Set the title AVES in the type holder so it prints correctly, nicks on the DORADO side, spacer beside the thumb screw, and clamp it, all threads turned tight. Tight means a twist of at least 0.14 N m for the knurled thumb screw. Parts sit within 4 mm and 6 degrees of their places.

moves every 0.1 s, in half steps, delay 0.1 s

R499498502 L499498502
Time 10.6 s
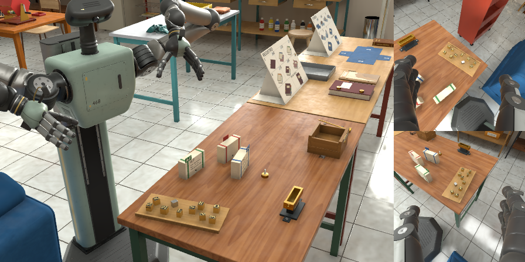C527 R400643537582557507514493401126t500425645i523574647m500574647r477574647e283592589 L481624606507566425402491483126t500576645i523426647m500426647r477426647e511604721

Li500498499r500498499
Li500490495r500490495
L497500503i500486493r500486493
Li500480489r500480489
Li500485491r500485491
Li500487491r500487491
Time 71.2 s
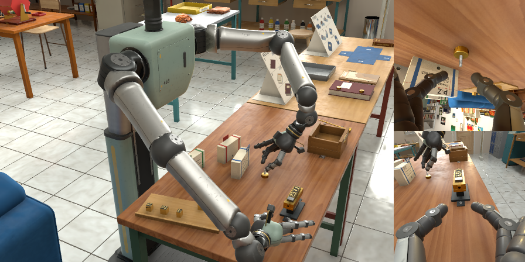C527 R557710509548521585587500451036t500472644i523603629m500526646r477600631e474648510 L561714594439579490516500401036t500528645i523399631m500474647r477399631e580616664

hold
hold
hold
L501518502
L503536503
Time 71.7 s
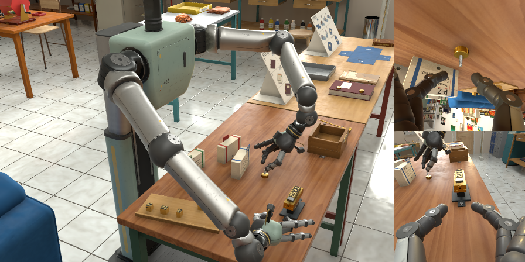C527 R556709509548521585587500451036t500472644i523603629m500526646r477600631e473647509 L561716594439579490516500401036t500528645i523399631m500474647r477399631e580617664

L501536502
L499528502
L497524503
L498518501500500500500
R497496503 L498510501
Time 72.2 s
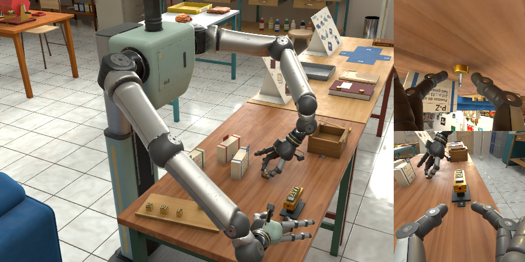C527 R556709509548521585587500451036t500472644i523603629m500526646r477600631e473647509 L561724594439579491515500401036t500528645i523399631m500474647r477399631e579622661

hold
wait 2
Rt500497501i500499501m500502501r500502498
Rt500487504i500492506m500514503r500496503
Rt500473505i500482513m500528504r500488509 L499498502
Rt500460501i500476515m500541500r500481512
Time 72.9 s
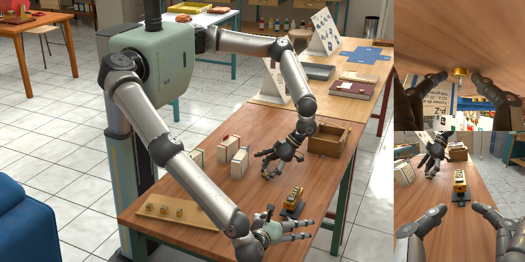C527 R557709509548521585587500451049t500466647i523599632m500534649r477597634e473647510 L561724594439579491515500401036t500528645i523399631m500474647r477399631e579622661

Rt500465498i500478512r500485509
Rt500476496i500486507m500520496
Rt500487497m500510497
Rt500491497
Rt500494498r500504497
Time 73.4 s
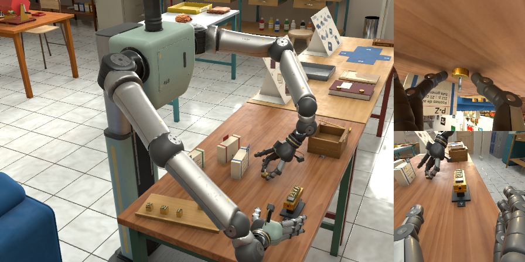C527 R557709509548521585587500451126t500428646i523575646m500572647r477574648e473647510 L561724594439579490515500401036t500528645i523399631m500474647r477399631e579622661

Rt500497499 Li500498498r500498498
L498500501t500497500m500503500
Rr500504497 L496504501t500496499i500499499m500507498r500499499
Rr500504497 Lt500499500i500498498m500502500r500498498
Lt500496500m500503500
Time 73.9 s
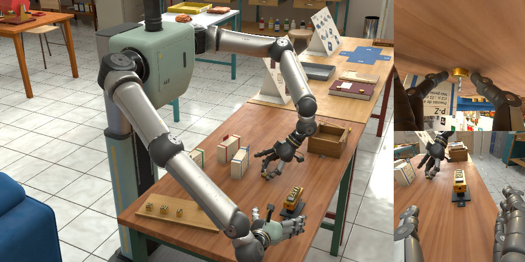C527 R557709509548521585587500451126t500424645i523574647m500574647r477573649e473647510 L561724594439579490516500401031t500526645i523400632m500478646r477400632e579622661

Lm500503501r500497497
Rr500505497 Lt500496500
Rr500505497 Lt500495500m500505500
Rr500505497
Rr500505497 Lt500495500m500501500
Rr500505497 Lt500495498m500508497r500497498
Rr500505497 Lt500489496i500501501m500517493r500501500
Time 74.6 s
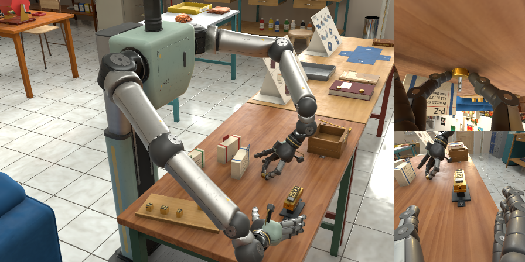C527 R556709509548521585587500451126t500424645i523574647m500574647r477572649e473647510 L561724594439579490515499401025t500524645i523400632m500481647r477401632e579622661

Rt500501500m500499500r500501497 Lt500485494i500504504m500524489r500504503
Rt500504500i500496500m500496500r500498497 L497482505i500507505m500522491r500506505
Rt500507500i500493500m500493500r500494498 L499450504t500484495i500508506m500522491r500506505
Rt500510500i500490500m500490500r500493498 L501420496502494501500t500487496i500507505m500519493r500507505
Rt500511500i500490500m500490500r500491499 L499404489508484502500t500492498i500507504m500512496r500507505
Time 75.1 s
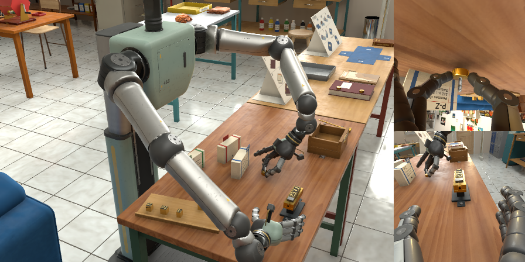C527 R557710509548521585587500451121t500429645i523568647m500568647r477568647e473647510 L561718594439579490516500401022t500522644i523407637m500483646r477406636e580617664

Rt500510500i500489500m500489500r500490500 L499414479519466505500t500491497i500507504m500515494r500506504
Rt500508500i500489500m500489500r500489500 L502436463528448510500t500489496i500507504m500518493r500506504
Rt500506500i500489500m500489500r500489500 L502466455534436511500t500488496i500507504m500520492r500504502
Rt500506500i500489500m500489500r500489500 L502484453536432512500t500487495i500507503m500521491
Rt500506500i500489500m500489500r500489500 L500494454536432514500t500486495m500522490r500502501
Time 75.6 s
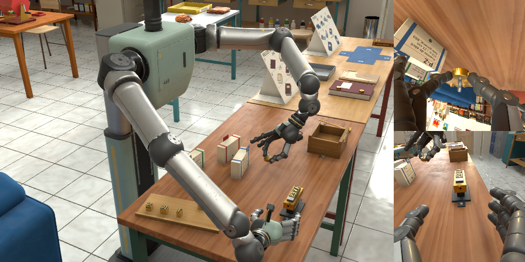C527 R557709509548521585587500451092t500442646i523552647m500551647r477552647e473647510 L562701585441578482555523420022t500522644i523417643m500482646r477415642e580616666

Rt500507499i500489500m500488500r500489500 L500496452535432516500i500504501m500522491r500503502
Rt500509499i500489500m500488500r500489500 L502498453535432518500i500502501r500504502
Rt500510500i500488500m500488500r500488500 L502498453534432519500
Rt500510500i500488500m500488500r500488500 L502500455534434521500r500501500
Rt500510500i500489500m500495500r500489500 L500498454531434523500m500521491r500501500
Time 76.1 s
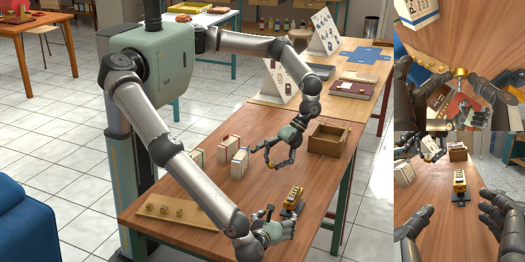C527 R557709509548521585587500451065t500452645i523536647m500535647r477536647e473647509 L562700571443577470582553479022t500522644i523422645m500482646r477419644e579625663

Rt500510500i500495500m500495500r500495500 L500498452531432525500t500487495r500502501
Rt500510500i500496500m500496500r500496500 L502498455530434527500
Rt500511500 L502498455532434529500r500503501
Rt500504500m500499500 L502500455532434529500
Rt500505499i500496499m500496499r500496499 L500500454529436531500
